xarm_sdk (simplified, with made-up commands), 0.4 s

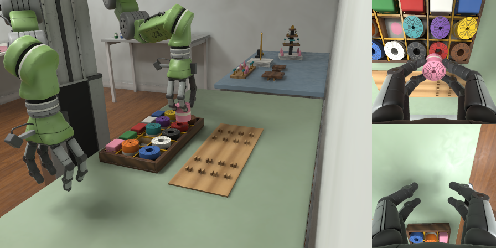R 402 -346 81, 0 1 -100, -97 -25 0, 61, tips 19 -39 146, 18 39 147, -18 38 147, -18 -38 146. L 392 94 118, 0 1 -100, -25 97 1, 29, tips 19 23 146, 18 -22 146, -18 -22 146, -18 22 146. Base. Camera 1001 -631 439, -59 71 -38, 78 63 -3
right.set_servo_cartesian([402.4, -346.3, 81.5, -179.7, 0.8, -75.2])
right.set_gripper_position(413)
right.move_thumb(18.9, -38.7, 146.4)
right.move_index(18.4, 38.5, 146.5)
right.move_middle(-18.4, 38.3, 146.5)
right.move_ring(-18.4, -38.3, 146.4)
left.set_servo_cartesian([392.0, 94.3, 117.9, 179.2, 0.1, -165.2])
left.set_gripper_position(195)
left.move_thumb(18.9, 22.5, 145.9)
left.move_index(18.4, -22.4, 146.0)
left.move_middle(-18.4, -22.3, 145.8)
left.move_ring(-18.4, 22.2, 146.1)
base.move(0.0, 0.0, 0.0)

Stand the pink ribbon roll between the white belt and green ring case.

right.set_servo_cartesian([403.5, -377.1, 81.2, -179.9, 0.1, -75.2])
right.set_gripper_position(412)
right.move_index(18.4, 38.6, 146.5)
right.move_ring(-18.4, -38.4, 146.5)
left.set_servo_cartesian([359.6, -0.4, 117.2, 179.7, -0.2, -165.2])
left.set_gripper_position(95)
left.move_thumb(18.4, 10.4, 141.6)
left.move_index(18.4, -4.2, 139.5)
left.move_middle(-18.4, -4.1, 139.3)
left.move_ring(-18.4, 3.9, 139.6)
